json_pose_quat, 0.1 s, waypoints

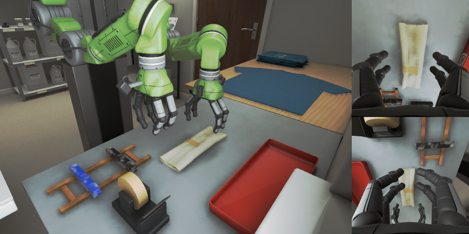R 492 -160 151, 0 1 -100, -100 0 0, 25, tips 19 -21 147, 18 20 147, -18 20 147, -18 -20 147. L 504 47 82, 0 1 -100, 100 1 0, 95, tips 19 55 146, 18 -56 146, -18 -55 147, -18 55 146. Base. Camera 849 -459 425, -60 64 -48, 72 69 1
{"right": {"position": [0.492, -0.160, 0.151], "rotation": [0.004, -0.707, 0.707, 0.004], "gripper": 0.025, "thumb": [0.019, -0.021, 0.147], "index": [0.018, 0.020, 0.147], "middle": [-0.018, 0.020, 0.147], "ring": [-0.018, -0.020, 0.147]}, "left": {"position": [0.504, 0.047, 0.082], "rotation": [0.004, -0.705, -0.709, -0.001], "gripper": 0.095, "thumb": [0.019, 0.055, 0.146], "index": [0.018, -0.056, 0.146], "middle": [-0.018, -0.055, 0.147], "ring": [-0.018, 0.055, 0.146]}, "base": [0.000, 0.000, 0.000]}

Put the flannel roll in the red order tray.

{"right": {"position": [0.492, -0.160, 0.150], "rotation": [0.001, -0.707, 0.707, 0.003], "gripper": 0.026}, "left": {"position": [0.507, 0.005, 0.066], "rotation": [0.001, -0.709, -0.705, 0.001], "gripper": 0.096, "index": [0.018, -0.056, 0.147], "middle": [-0.018, -0.056, 0.146], "ring": [-0.018, 0.056, 0.146]}, "base": [-0.001, 0.000, 0.000]}
